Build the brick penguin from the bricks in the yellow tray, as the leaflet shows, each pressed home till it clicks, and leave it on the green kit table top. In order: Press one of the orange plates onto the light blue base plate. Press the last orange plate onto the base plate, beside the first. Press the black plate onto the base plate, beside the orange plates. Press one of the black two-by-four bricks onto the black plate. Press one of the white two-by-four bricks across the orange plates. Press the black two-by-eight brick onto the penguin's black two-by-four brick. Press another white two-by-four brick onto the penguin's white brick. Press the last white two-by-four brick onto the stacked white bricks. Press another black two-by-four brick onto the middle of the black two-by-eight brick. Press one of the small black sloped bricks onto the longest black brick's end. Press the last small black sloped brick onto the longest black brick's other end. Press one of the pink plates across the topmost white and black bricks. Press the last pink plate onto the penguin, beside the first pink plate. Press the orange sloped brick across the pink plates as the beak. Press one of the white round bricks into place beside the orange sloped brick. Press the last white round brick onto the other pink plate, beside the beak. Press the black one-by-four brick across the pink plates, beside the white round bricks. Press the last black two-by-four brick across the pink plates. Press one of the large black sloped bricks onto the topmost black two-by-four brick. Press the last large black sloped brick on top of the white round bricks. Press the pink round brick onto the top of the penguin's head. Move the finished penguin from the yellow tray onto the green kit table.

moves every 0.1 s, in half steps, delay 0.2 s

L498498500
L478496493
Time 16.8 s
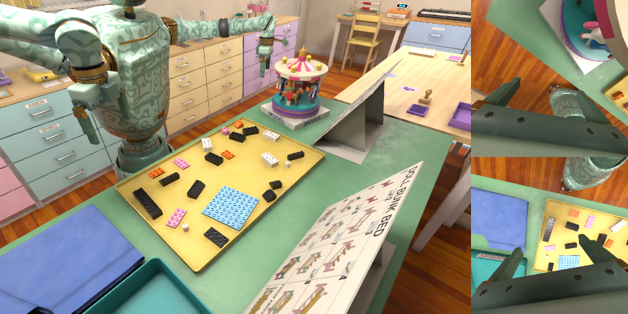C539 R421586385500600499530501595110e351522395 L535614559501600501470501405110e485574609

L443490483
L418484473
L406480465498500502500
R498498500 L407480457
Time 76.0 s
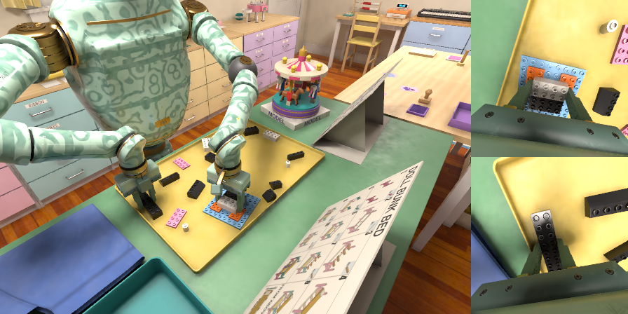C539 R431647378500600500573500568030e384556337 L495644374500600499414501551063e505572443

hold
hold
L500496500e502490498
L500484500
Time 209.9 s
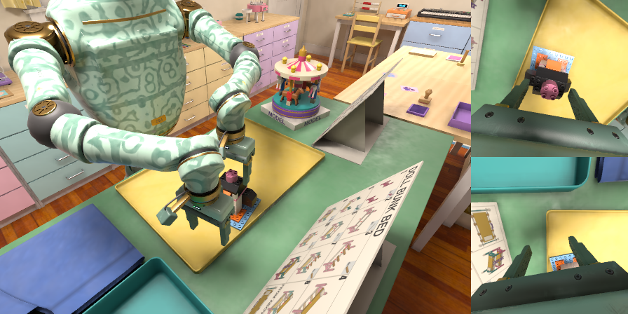C539 R483624334500600500413500550073e415564355 L497619377500600500412500548077e506563448

L500528500
L500540500
L498544502
L498530502
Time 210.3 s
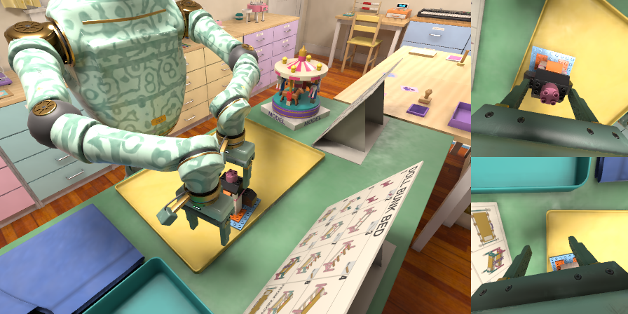C539 R483624334500600500413500550073e415564355 L497624376500600500412500548077e506565448

L500514500
L500504500
hold
hold
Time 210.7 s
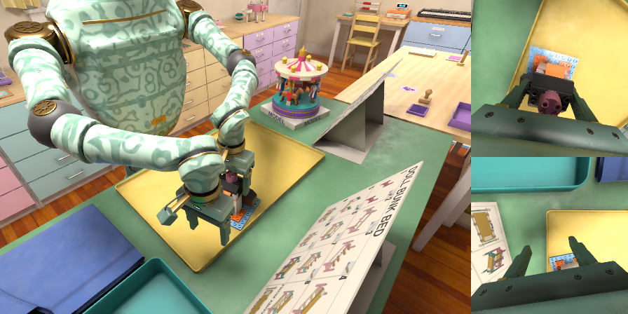C539 R484624334500600500413500550073e415564355 L497629376500600500413500548077e504568448

L500500502500500500460
L500500500500500500460
L498498500500500500460
L498498500500500500490
L500498502500500500490
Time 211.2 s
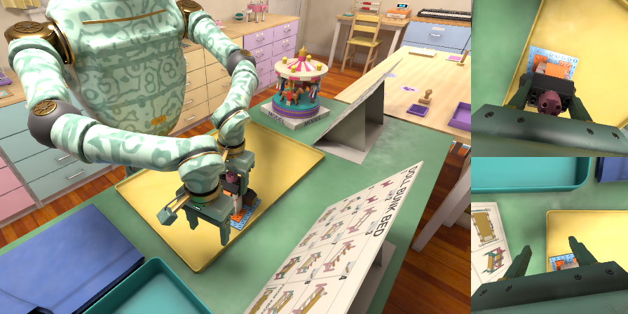C539 R483624334500600500413500550073e415564355 L497630377500600500413500548063e504568448

L500498502500500500490
hold
hold
hold
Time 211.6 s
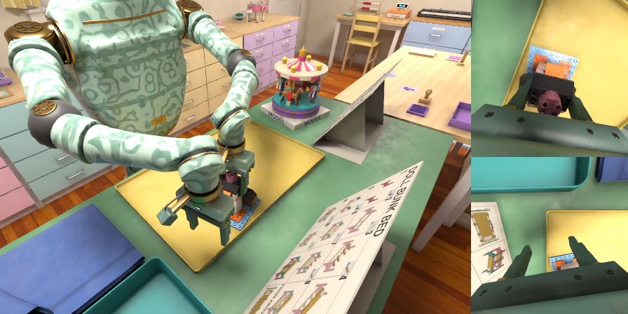C539 R483624334500600500413500550073e415564355 L497630377500600500413500548063e504568448

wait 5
L498488502
L498478502
L500464500
L498454500
L498458500
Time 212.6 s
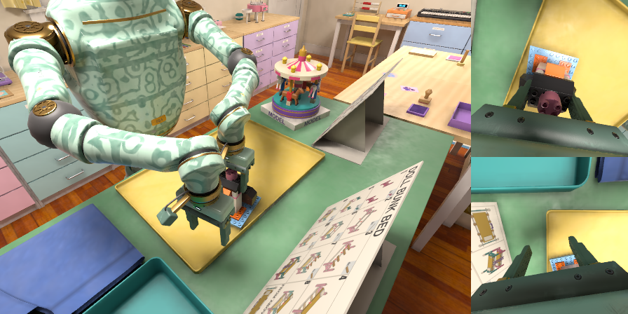C539 R484625334500600500413500550073e415564355 L497627377500600500413500548063e505567448

L498472500
L498486502
hold
hold
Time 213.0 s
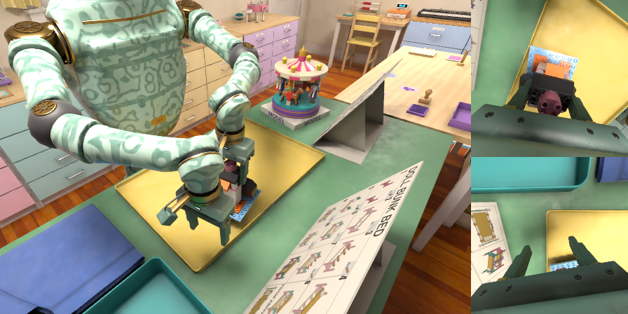C539 R483624334500600500413500550073e415564355 L497620376500600500412500548063e506563448

L500498500
hold
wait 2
B500500498
B500500495
